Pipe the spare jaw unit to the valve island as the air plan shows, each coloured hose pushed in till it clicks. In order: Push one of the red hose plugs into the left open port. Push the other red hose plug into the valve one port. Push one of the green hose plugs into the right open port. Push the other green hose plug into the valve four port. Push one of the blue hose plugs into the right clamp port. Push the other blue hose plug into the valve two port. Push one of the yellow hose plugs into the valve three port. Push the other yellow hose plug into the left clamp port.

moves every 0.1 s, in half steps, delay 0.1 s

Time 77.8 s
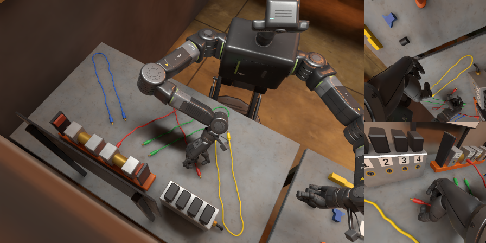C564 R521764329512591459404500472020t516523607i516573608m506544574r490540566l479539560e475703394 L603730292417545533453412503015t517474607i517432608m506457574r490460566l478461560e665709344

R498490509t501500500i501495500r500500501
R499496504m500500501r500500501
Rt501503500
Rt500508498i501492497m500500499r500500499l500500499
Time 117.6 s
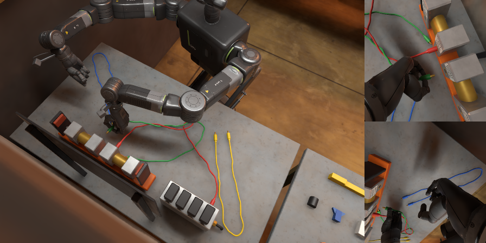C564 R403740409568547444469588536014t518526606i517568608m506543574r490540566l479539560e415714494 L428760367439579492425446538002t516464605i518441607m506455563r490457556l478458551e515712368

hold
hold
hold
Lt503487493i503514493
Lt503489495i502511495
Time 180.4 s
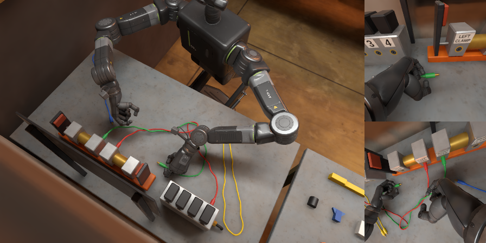C564 R458742370582554479443571458014t518526606i517568608m506543574r490540566l479539560e424720468 L489773330448585511523501597005t517466607i518434608m506457574r490459566l478461560e595709346

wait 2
Lt500499500
hold
Lt500501499i500503499
Lt501494495i501510496m500500497r500500498l501500498
Lt500499500i500505500m500499500r500501500l501500500
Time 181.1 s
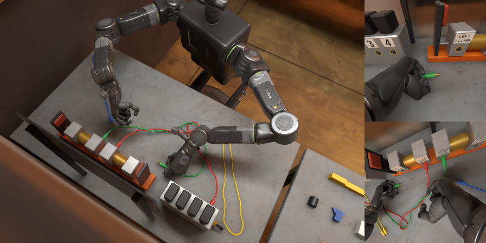C564 R458742370582554479443571458014t518526606i517568608m506543574r490540566l479539560e424720468 L489773330448585511523501597002t517464605i518437607m506457574r490459566l479461560e595709346

Li500504501m500500501
Lt501498499i501505498m500500501l500501500
Lt502488493i503514493m500500497r500500497l500500498
Lt503479486i505521486m500500497
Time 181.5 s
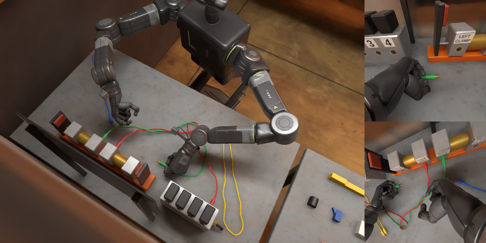C564 R458742370582554479443571458014t518526606i517568608m506543574r490540566l479539560e424720468 L489774330448585511523501597000t518463605i518439607m506456573r490460565l479461559e595709346

Lt503478485i504522485m500500497l501500497
L501502504i504522485m500500497r501500497l501499497
L503490503t503482489i504520486m500500497
L504476507t503487494i503517490m500500497r500500497l501499498
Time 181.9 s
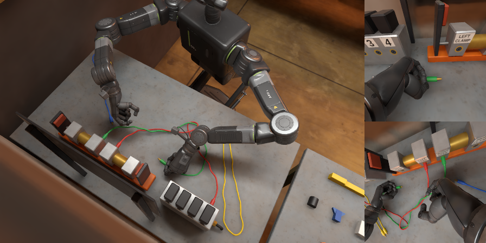C564 R457742370582554479443571458014t518526606i517568608m506543574r490540566l479539560e424720468 L489773330448585512523500597000t518455601i519445605m506456569r490460561l479460555e595709347

L507464511t503489495i503514492m500500497r500500497l500500498
L508458517t500505505i499498504m500500506r500499505l500501505
L511456522t500501504i500502503
L508466519
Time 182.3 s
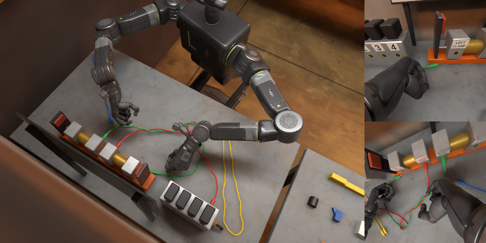C564 R458742370582554479443571458014t518526606i517568608m506543574r490540566l479539560e424720468 L491766333448585512522500597000t518457605i519445608m506457572r491460564l479461558e598707348

L504482509t500498499i501505497l500500501
L501494504t502487492i503514490m500500498r499500498l500500498
Lt503483488i504518486m500500497r499500497
Lt502486491i503515490r500500498l501500498
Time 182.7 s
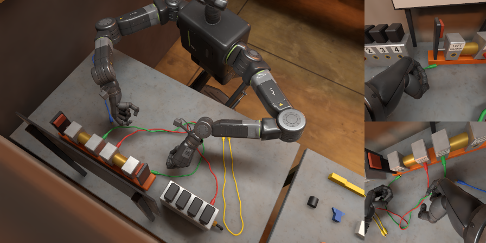C564 R457742370582554479443571458014t518526606i517568608m506543574r490540566l479539560e424720468 L492764334448585512522500598000t517457605i519448608m506457572r490460564l479461558e599706348

L507500494500492498500t502492494i502508493m500500499
L517504484499484496500t501505500i500495498m500500502r500500501l500500501
L523506476500480492500t500516500i498484500r500500502l500500502
L526508471500476492500t500519502i498483501m500500502
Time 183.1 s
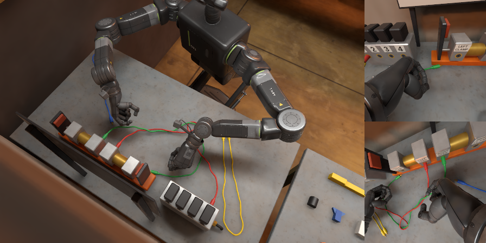C564 R458742370582554479443571458014t518526606i517568608m506543574r490540566l479539560e424720468 L495765331450586507514500599000t518461605i519443606m507457573r490460564l479461558e599707348

L528508471500474492500t499515503m500500502r500500502
L528508471498474490500t499506501
L528508469498476490500t500501500i500499500
L526508471498476492500i500501500
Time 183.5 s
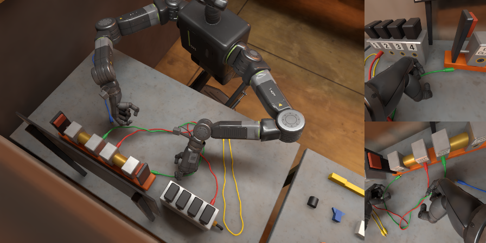C564 R458742370582554479443571458014t518526606i517568608m506543574r490540566l479539560e424720468 L500767324455589498496500600017t517475607i517430608m507457575r490460566l479461559e598707348

L519510477501482494500
L513512485501488496500
L506516492499492496500
L502520498t500499500i500501500e485498495
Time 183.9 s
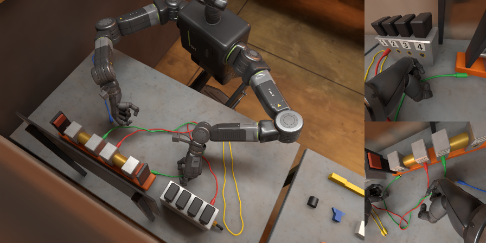C564 R458742370582554479443571458014t518526606i517568608m506543574r490540566l479539560e424720468 L504770319458591494486500599016t517475606i517431608m507457575r490460566l479461559e597707347

L498520500
L498518500
L500512502
hold
